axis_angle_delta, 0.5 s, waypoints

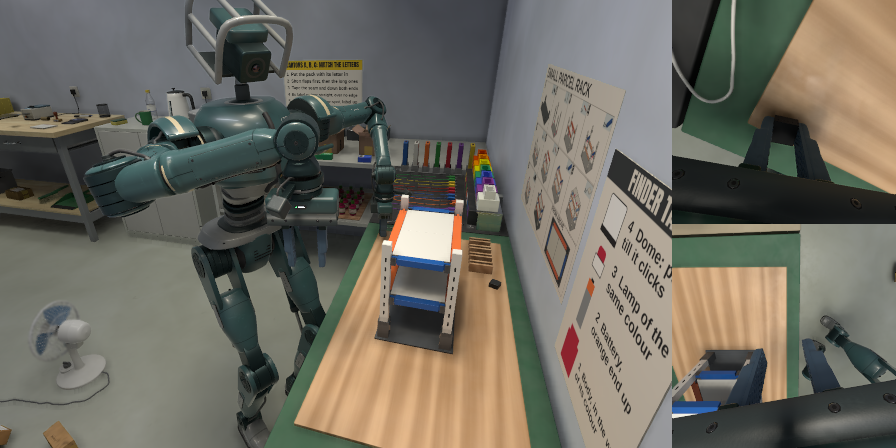R 519 -209 305, 0 0 -100, -75 -66 0, 41. L 215 377 24, 0 0 -100, 71 -70 0, 24. Base. Camera 955 -553 645, -65 62 -45, 70 72 -3

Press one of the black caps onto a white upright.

right position: 0.0 0.0 0.0; gripper: 4.1
left position: 0.0 0.0 2.8; gripper: 0.0
base: 0.0 0.0 0.0
